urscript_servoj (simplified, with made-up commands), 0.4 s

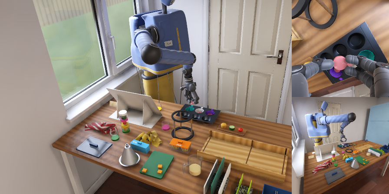R joints 97 28 -118 139 -70 -26 26, 501 -96 145, 20 4 -98, -97 16 -19, 26, tips 0 -27 159, 15 21 161, -15 21 161. Torso joints 847. Base. Camera 1796 -1179 1132, -78 41 -47, 51 85 -10
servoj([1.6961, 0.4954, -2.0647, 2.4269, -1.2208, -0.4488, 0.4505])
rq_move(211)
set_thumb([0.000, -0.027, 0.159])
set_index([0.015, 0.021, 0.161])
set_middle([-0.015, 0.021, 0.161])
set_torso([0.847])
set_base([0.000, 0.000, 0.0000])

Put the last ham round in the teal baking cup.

servoj([1.5618, 0.3879, -2.0899, 2.3855, -1.2106, -0.4232, 0.4858])
rq_move(236)
set_thumb([0.000, -0.024, 0.158])
set_index([0.015, 0.018, 0.159])
set_middle([-0.015, 0.018, 0.159])
set_base([0.000, 0.000, 0.0002])
